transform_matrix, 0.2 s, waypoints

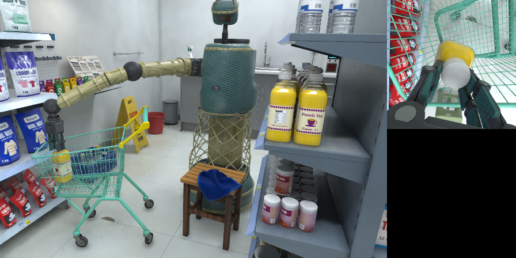R 905 -695 626, 1 1 -100, -4 100 1, 40. Base. Camera 1953 557 1195, -89 -36 -29, -38 92 2
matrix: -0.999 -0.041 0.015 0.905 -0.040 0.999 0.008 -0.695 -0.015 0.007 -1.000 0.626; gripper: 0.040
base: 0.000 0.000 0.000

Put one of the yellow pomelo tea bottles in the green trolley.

matrix: -0.999 -0.040 0.014 0.904 -0.039 0.999 0.006 -0.695 -0.015 0.006 -1.000 0.593; gripper: 0.030
